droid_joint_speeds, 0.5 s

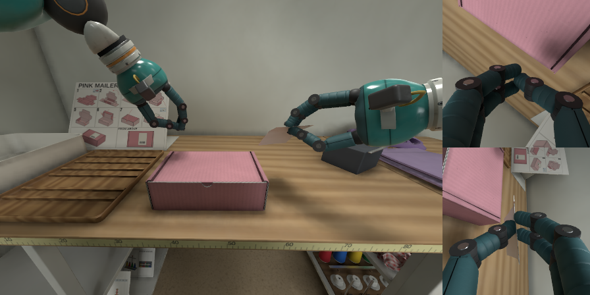R joints 20 51 -10 128 62 -42 12, 478 -143 173, 65 69 -32, 42 4 91, 0, tips 0 -7 145, 12 5 146, -12 5 146. L joints 75 59 -55 105 72 -62 -6, 561 107 160, 44 -39 -81, -24 82 -52, 0, tips 0 6 144, 12 -2 146, -12 -3 146. Torso joints 473. Base. Head 0 22. Camera 201 0 242, 93 0 -37, 0 -100 0

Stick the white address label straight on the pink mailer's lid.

[0.27, -0.77, -0.47, 0.11, -1.21, -0.55, 0.57, 1.00, 0.000, 0.000, 0.000, 0.000, 0.000, 0.000, 0.000, 0.000, 0.000, 0.00, -0.01, 0.00, -0.01, 0.01, 0.00, -0.02, 1.00, 0.000, 0.000, 0.000, 0.000, 0.000, 0.000, 0.000, 0.000, 0.000, 0.000, 0.000, 0.000, 0.000, 0.00, 0.00]
